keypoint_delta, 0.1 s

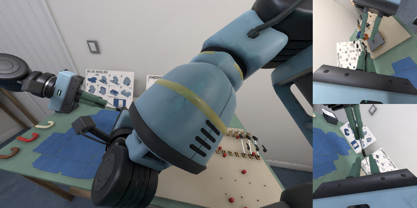R -111 225 253, -32 23 92, 46 -81 37, 24. L -179 202 282, 83 54 16, -46 81 -37, 3. Base. Head -12 36. Camera 1357, 0 59 81, 100 0 0

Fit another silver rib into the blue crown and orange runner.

R494501506 L500500500502497502498504499 B500500500
